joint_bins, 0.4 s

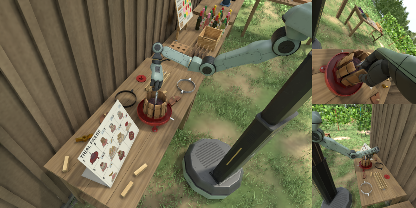R joints -39 44 56 41 -109 -112, 475 477 234, 2 19 -98, -93 37 5, 5, tips 20 43 148, 31 67 150, 8 67 150, -14 52 67. Torso joints 783. Base. Camera -304 1028 1158, 53 -39 -75, -51 -85 8

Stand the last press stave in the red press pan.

128 130 121 129 129 125 0 128 128 128 128 128 128 128 128 128 128 128 128 128 128 128 128
